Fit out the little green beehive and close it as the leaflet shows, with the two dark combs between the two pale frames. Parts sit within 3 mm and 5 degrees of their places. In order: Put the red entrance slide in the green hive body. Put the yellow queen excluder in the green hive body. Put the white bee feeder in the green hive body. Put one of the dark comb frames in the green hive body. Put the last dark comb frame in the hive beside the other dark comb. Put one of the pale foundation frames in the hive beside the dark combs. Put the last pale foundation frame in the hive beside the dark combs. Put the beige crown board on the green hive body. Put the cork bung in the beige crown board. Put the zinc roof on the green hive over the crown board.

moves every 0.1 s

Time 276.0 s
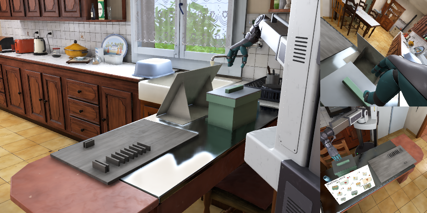C517 R596564632495600495417499556050t515515622i521580623m504580623r487580619l472582606e622520598

hold
hold
hold
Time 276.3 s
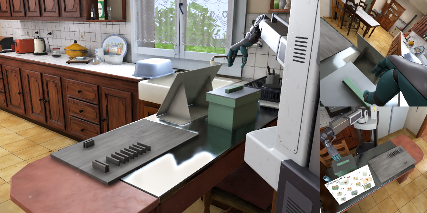C517 R596564632495600495417499556050t515515622i521580623m504580623r487580619l472582606e622520598

done
